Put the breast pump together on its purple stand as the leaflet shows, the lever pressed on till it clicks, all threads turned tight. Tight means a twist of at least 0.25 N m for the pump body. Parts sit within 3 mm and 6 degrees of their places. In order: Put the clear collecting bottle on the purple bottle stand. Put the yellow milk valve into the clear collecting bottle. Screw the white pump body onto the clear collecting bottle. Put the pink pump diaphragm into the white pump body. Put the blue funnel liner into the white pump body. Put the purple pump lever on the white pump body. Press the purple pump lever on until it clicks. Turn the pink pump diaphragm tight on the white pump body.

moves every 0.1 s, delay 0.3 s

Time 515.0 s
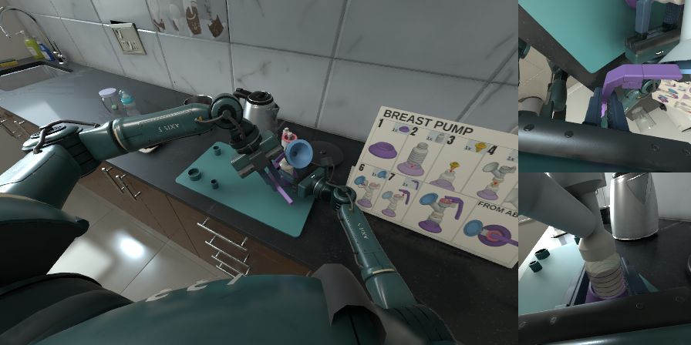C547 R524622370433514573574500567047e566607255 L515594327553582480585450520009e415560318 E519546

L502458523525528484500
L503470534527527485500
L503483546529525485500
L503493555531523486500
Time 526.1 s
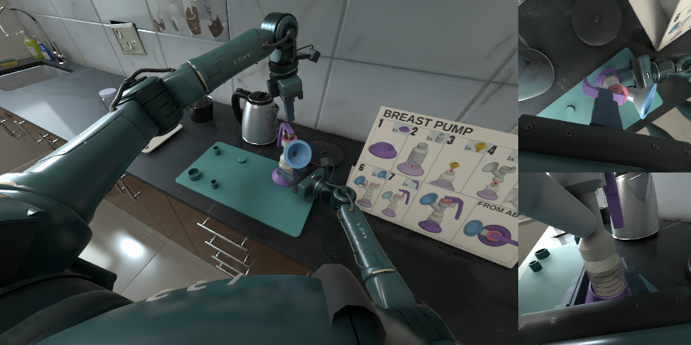C547 R524622370433514573574500567047e566607255 L526582376521598504521500402000e456546329 E519546

hold
L500506500
hold
L500506500
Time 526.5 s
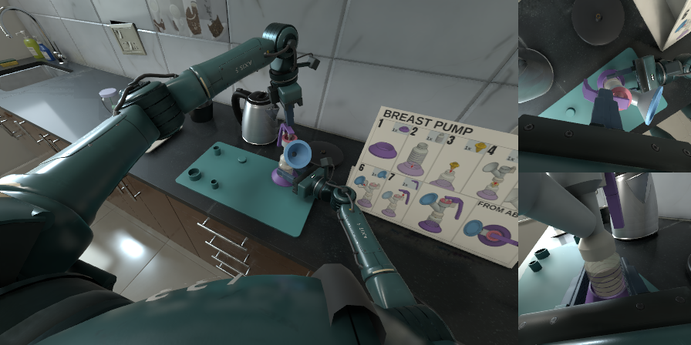C547 R524623370434514573574500567047e566606255 L527586376520598505521501402000e457547329 E519546

hold
L501509500
L501513500
L501516501
L501519501
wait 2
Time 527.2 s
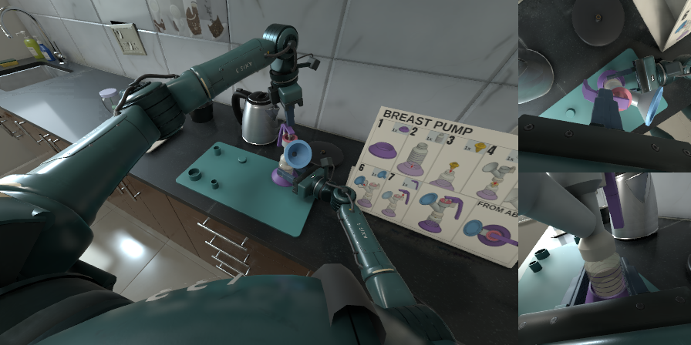C547 R524623370434514573574501567047e566606256 L527586377521598506521501402000e457547329 E519546

hold
L500513500
L499506499
L498497499499500500500
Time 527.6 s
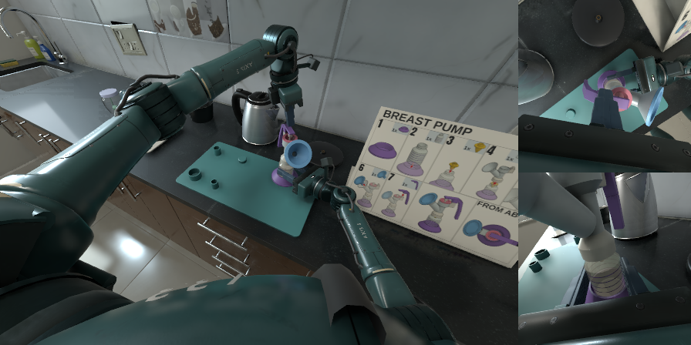C547 R524623370434514574574501567047e566606256 L527587377521598506521501402000e457548329 E519546

L497487499499500500510
L497479498500496500507
L497480497499489501515
L498491494497478503500
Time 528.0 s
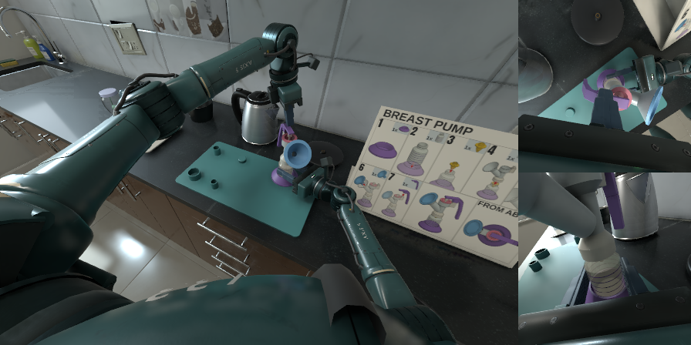C547 R524622370433514573574500567047e566607255 L526586376520598504521500402000e457547329 E519546

L500501493495469504529
L501506491494465504500
L501507491494463504540
L501507490494463505540
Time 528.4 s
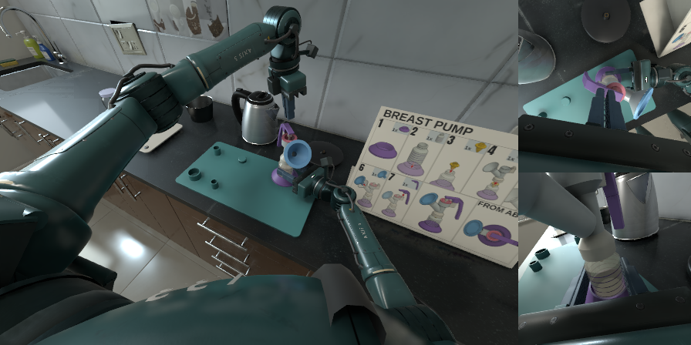C547 R524622370433514573574500567047e566607255 L525580374515599506548498412004e457544329 E519546

L501507490494463505540
L501506491495467504533
L500505493496471503528
L500503494497479503500
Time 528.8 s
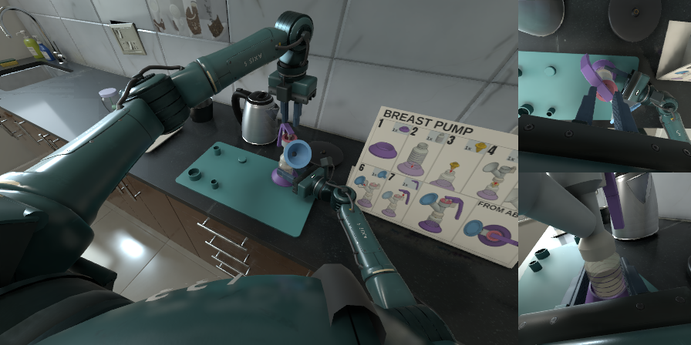C547 R524622370433514573574500567047e566607255 L526582370506600504582497443030e460544329 E519546

L501502496498487502500
L501501498499494501500
hold
hold
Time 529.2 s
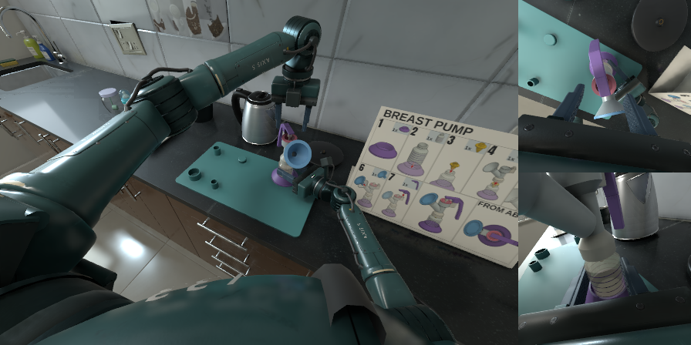C547 R524622370433514573574500567047e566607255 L526584368500600501597500476062e463545328 E519546

L499506501
L499513501
L499522501
L499526501
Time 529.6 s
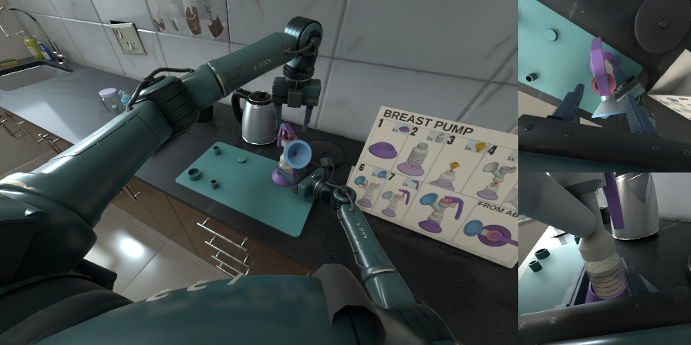C547 R524622370433514573574500567047e566607255 L526585367500600500598500480062e464545328 E519546

L499528501500500499500
L499526501
L500521501
L501516500
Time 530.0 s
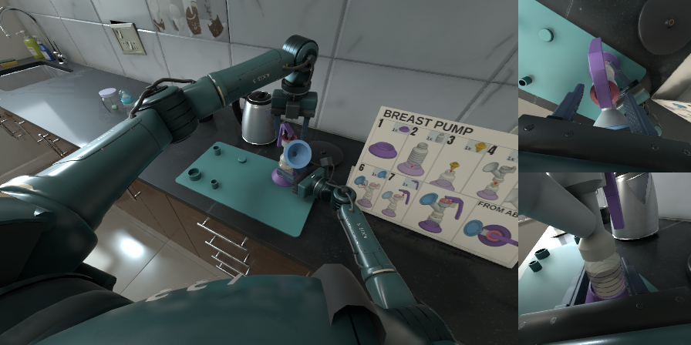C547 R524622370433514573574500567047e566607255 L525593368500600500598500479062e463549328 E519546

L501509500
hold
hold
L500500500500500500460
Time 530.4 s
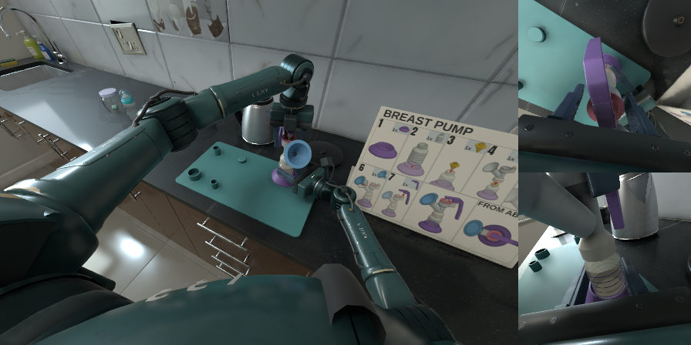C547 R524622370433514573574500567047e566607255 L526602368501600500598499480062e462553327 E519546

L500500500500500500460
L500500500500500500460
L500500499500500500460
L499500500500500500460
L499500500500500500490
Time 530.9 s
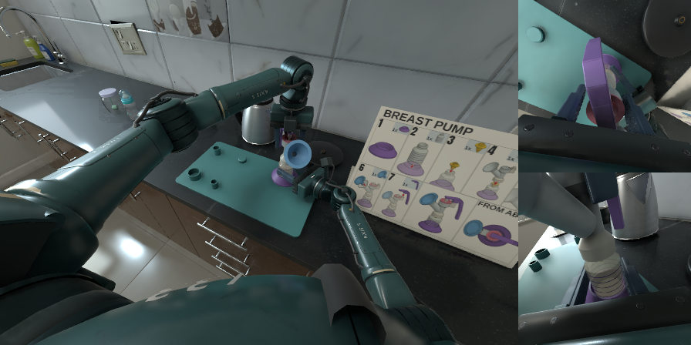C547 R524622370433514573574500567047e566607255 L526602368501600500598499480052e462554327 E519546

L499500500500500500490
L500500500500500500490
hold
hold
hold
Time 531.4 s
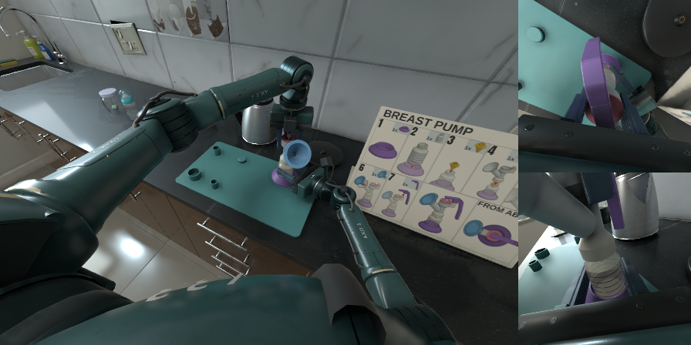C547 R524622370433514573574500567047e566606255 L526602368501600500598499479044e462554327 E519546

hold
L499500500500506500500
L499500500500511501500
L500500500500509500500
L500500500
hold
L500500500500500500500
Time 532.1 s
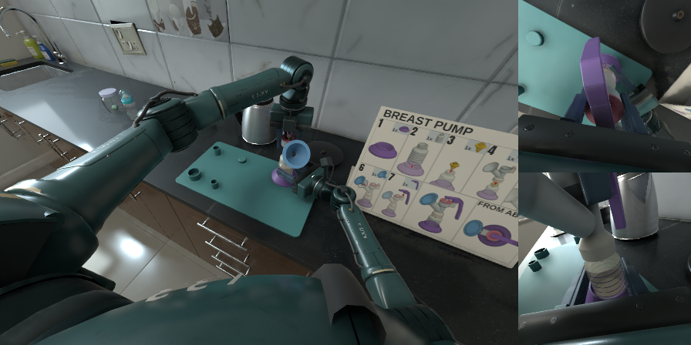C547 R524622370434514573574500567047e566607255 L526602368500600500596500470044e462553327 E519546

L500500500500501500500
L500500500500508500500
L499500500500516500500
L499500500500520500500
L500500500501520500500
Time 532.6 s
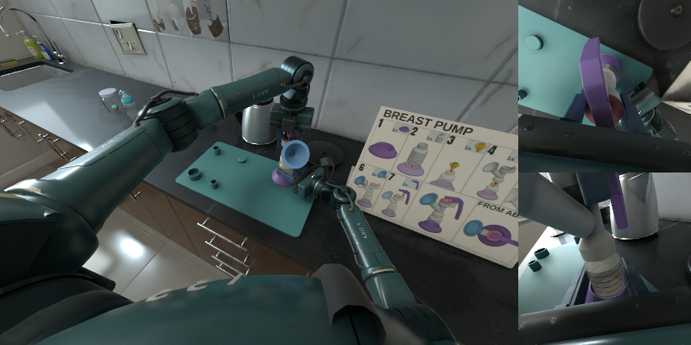C547 R524622370434514573574500567047e566606255 L526602368500600500595500469044e462553327 E519546

L500500500501519500500
L500500500500516500500
L499500500500510500500
hold
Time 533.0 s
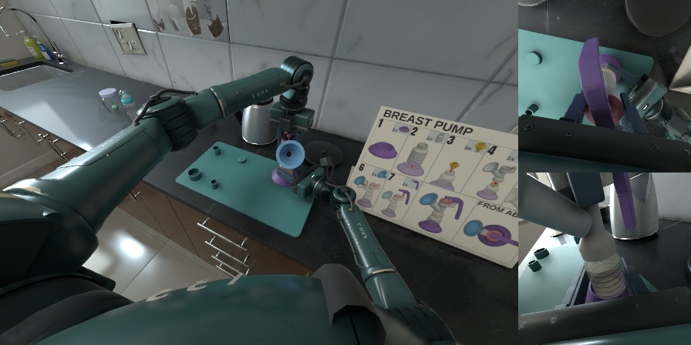C547 R524623370434514573574500567047e566607255 L526602368501600500585500447044e462553327 E519546

hold
hold
L500500500500503501500
L500500500500507501500
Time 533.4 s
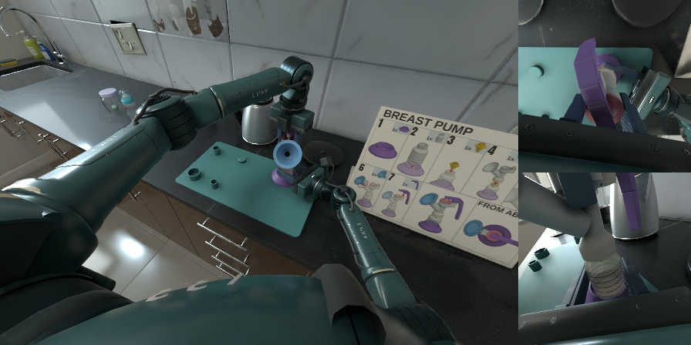C547 R524623370433515573574500567047e566606255 L525602368501600500575499434044e462553328 E519546

L500500500500506500500
hold
hold
hold
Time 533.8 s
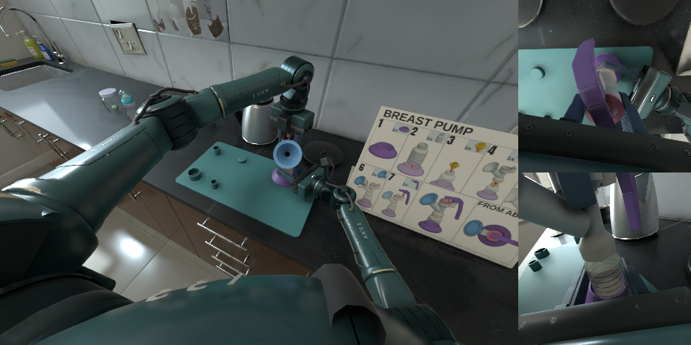C547 R524623370433514573574500567047e566606255 L526602368500600500572500431044e462552328 E519546

L500500500500504500500
L500500500500507500500
hold
L499500500500502501500
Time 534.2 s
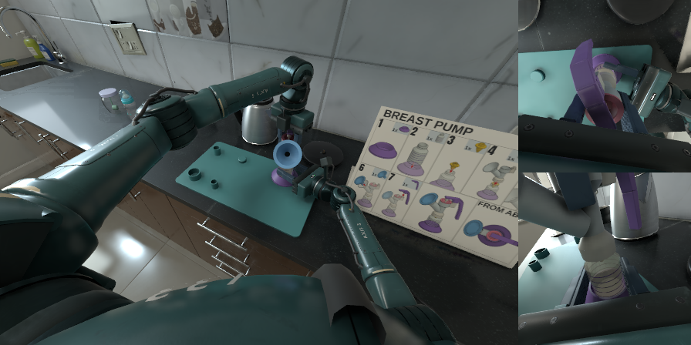C547 R524623370433514573574500567047e566606255 L526602368501600500571499429044e462552328 E519546

hold
hold
L499500500501505500500
L499500500501508500500
